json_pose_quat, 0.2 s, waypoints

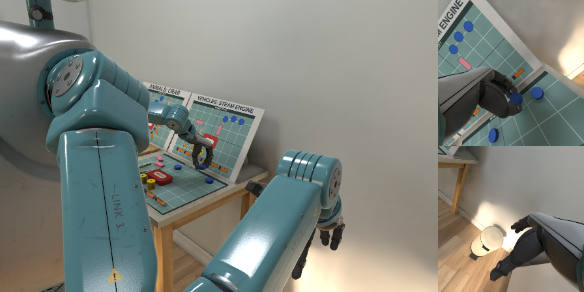R 351 -444 884, 0 0 -100, 100 0 0, 96, tips 15 -12 123, 21 106 124, 4 106 125. L 586 127 800, -1 0 -100, -100 -1 1, 24, tips 15 -27 124, 24 -66 125, 6 -65 125. Base. Camera -80 -613 1242, 67 66 -34, 71 -70 4
{"right": {"position": [0.351, -0.444, 0.884], "rotation": [0.001, 0.707, 0.707, 0.000], "gripper": 0.096, "thumb": [0.015, -0.012, 0.123], "index": [0.021, 0.106, 0.124], "middle": [0.004, 0.106, 0.125]}, "left": {"position": [0.586, 0.127, 0.800], "rotation": [0.002, 0.711, -0.703, -0.003], "gripper": 0.024, "thumb": [0.015, -0.027, 0.124], "index": [0.024, -0.066, 0.125], "middle": [0.006, -0.065, 0.125]}, "base": [0.000, 0.000, 0.000]}

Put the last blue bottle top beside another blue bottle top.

{"left": {"position": [0.591, 0.130, 0.798], "rotation": [0.001, 0.711, -0.703, -0.001], "gripper": 0.009, "thumb": [0.016, -0.031, 0.123], "index": [0.023, -0.063, 0.124], "middle": [0.006, -0.063, 0.124]}}
